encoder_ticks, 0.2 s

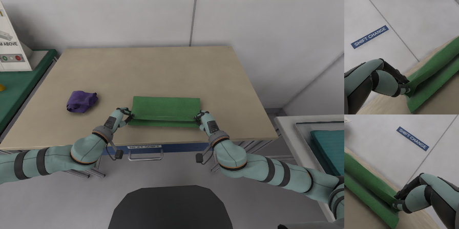R joints 20 50 -55 137 -18 -72 106, 417 -117 175, 64 26 -73, 74 6 67, 0, tips 12 29 105, 18 41 105, 2 42 105. L joints 36 68 -68 132 -24 -57 124, 441 141 174, 58 -37 -73, -72 20 -67, 0, tips 13 -31 105, 19 -43 106, 4 -42 106. Torso joints 238. Base. Head -3 49. Camera 137 -4 630, 55 -3 -83, -5 -100 1
2270,2621,1425,3604,1841,1234,3253,0,12,29,105,18,41,105,2,42,105,2458,2821,1274,3555,1770,1399,3457,0,13,-31,105,19,-43,106,4,-42,106,238,0,0,2048,2015,2602

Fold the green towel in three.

2270,2621,1425,3604,1840,1235,3253,0,13,30,103,18,49,105,2,52,104,2458,2821,1274,3555,1770,1400,3457,0,13,-30,103,18,-50,106,3,-53,106,238,0,0,2048,2014,2604
